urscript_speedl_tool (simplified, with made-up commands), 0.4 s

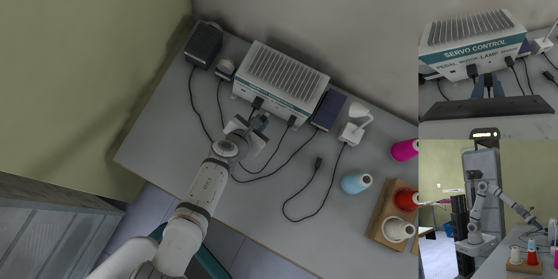R 143 1024 283, 51 63 58, 76 -1 -65, 18. Base. Camera 1120, 0 98 22, 100 0 0

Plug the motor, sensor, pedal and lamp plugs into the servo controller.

speedl(in_tool([-0.009, -0.080, -0.013, 0.14, 0.00, -0.11]), a=5)
rq_move(255)
set_base([0.000, 0.000, 0.000])
